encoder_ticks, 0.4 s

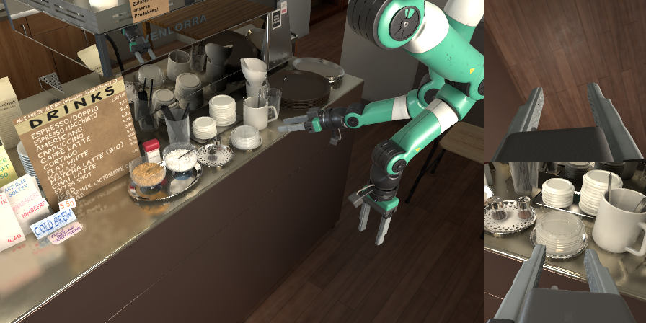R joints -16 -8 72 -4 3 4, 398 -88 1060, 89 25 -39, 27 -96 0, 41. L joints 63 -64 117 0 -53 -168, -40 120 1016, 0 0 -100, -97 25 0, 47. Torso joints 594. Base. Camera -310 909 1838, 53 -59 -61, -75 -66 -1
1871,1959,2870,2001,2081,2093,41,2765,1321,3379,2050,1442,140,47,594,0,0,2048

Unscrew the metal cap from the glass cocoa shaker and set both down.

1868,1962,2866,2029,2082,2067,41,2769,1325,3382,2050,1438,136,47,594,4,8,2051
